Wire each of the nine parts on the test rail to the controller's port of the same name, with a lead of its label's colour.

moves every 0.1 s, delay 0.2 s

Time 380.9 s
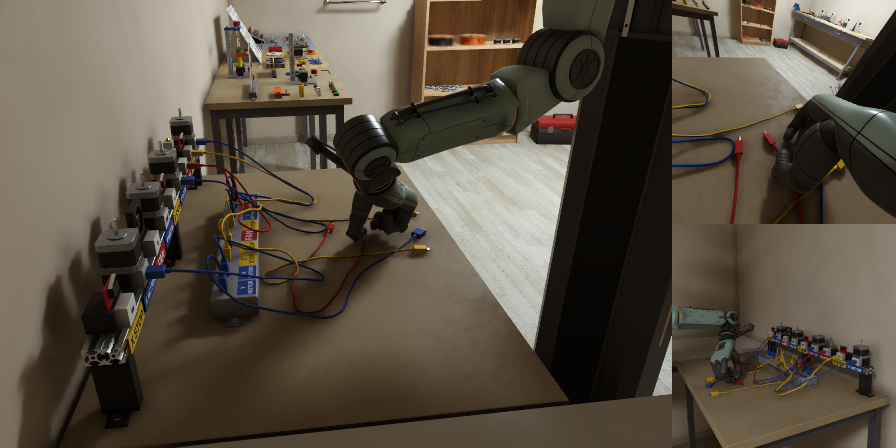C525 R515603465475594523569500572008t522538629i524576630m508553590r487548580e586530460

R498491504500499500500
R498494502
hold
hold
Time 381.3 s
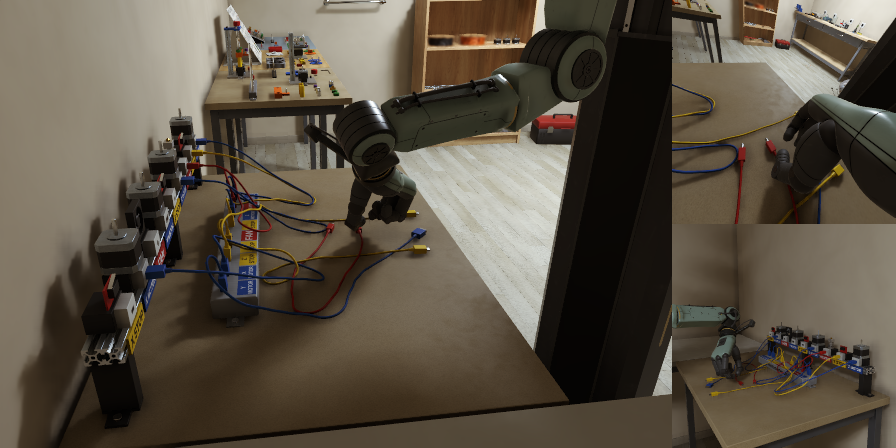C525 R514599466475594523568500573008t522538629i524576630m508553590r487548580e588530461

hold
hold
R494505504501510500500t500498500i500501500
R489510508501518500500
R491513508500513500500
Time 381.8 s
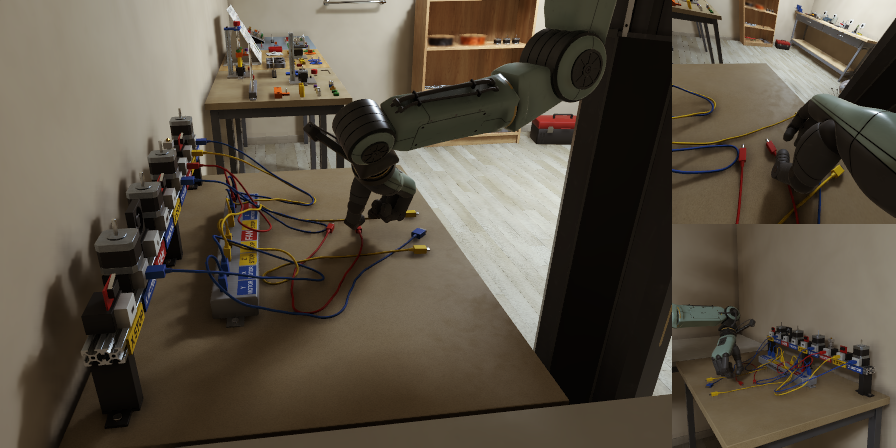C525 R514599467475594524570500572008t522537629i524576630m508553590r487548580e588530461

R496514505t500502500i500499500
R501510503t500505500i500495500
R502504501
Ri501495500
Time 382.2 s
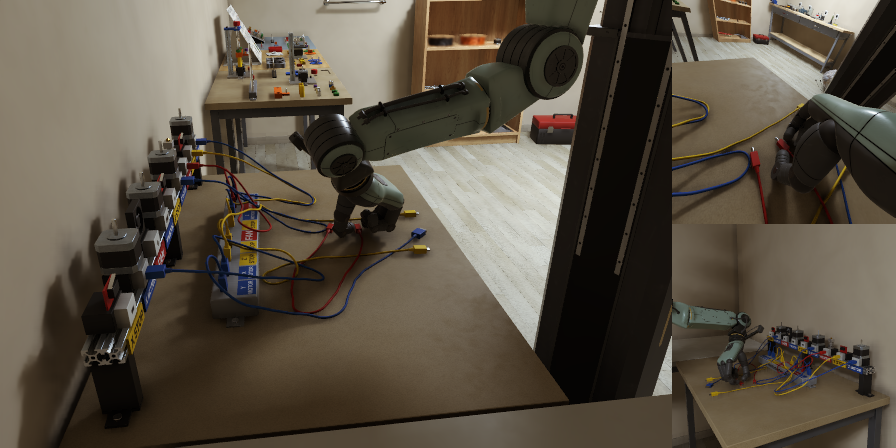C525 R510605470480594528580500560008t522537629i524576630m508553590r487548580e578528459

R499501499i501495500
Rt500500499i500497499m500500499
Rt501509494i502490494m500500497r500500497
Rt502517490i503484489m500499496r500500496
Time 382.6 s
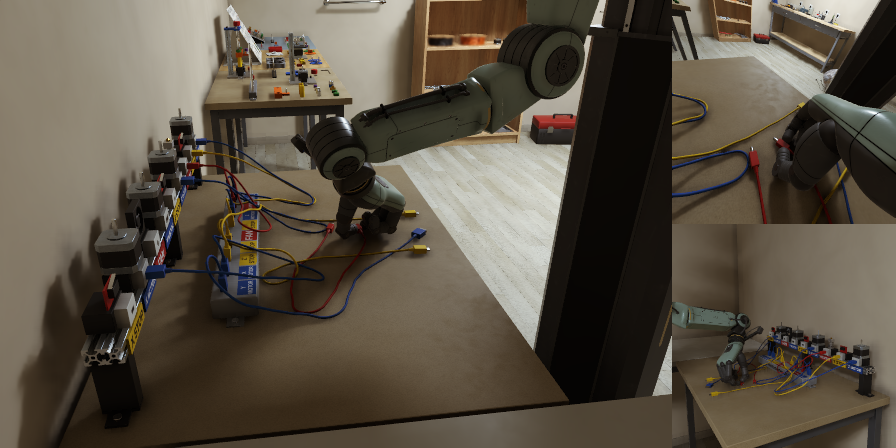C525 R511605470479594528580500560002t522541629i525570631m508553590r487548580e578528459

Rt503518490i504484490m500500496
Rt503520490i502481489m500500496r500500497
Rm500500496r500500497
Rt504520490m500500496r500500497
